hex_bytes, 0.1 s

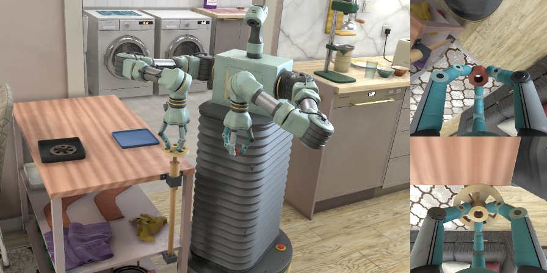R -62 664 1526, 0 100 0, 100 0 -2, 30, tips 0 -23 146, 20 11 145, -19 11 146. L 147 641 1456, 0 100 0, 98 0 20, 30, tips 0 24 146, 21 -11 146, -19 -10 144. Base. Camera 784, 3 38 93, 100 -7 0

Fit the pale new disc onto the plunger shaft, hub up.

7FC7FC81A800800800E48800800800800800800800800800800800800800800800E55800800800800800800800800800800800800
